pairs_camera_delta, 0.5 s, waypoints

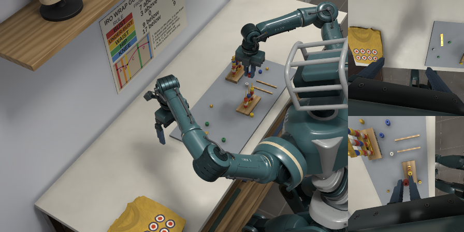R 315 -176 1957, 10 68 73, 86 31 -41, 16. L 1 49 1624, 10 69 72, 68 -58 46, 110. Base. Camera 2289, -10 -69 -72

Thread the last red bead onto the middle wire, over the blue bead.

R: position x=-5 y=+26 z=-19 rotation rx=-0.1 ry=+2.3 rz=+2.7 grip=-16 | L: position x=+0 y=+0 z=+0 | base forward=+0 left=+0 turn_left=+0.0
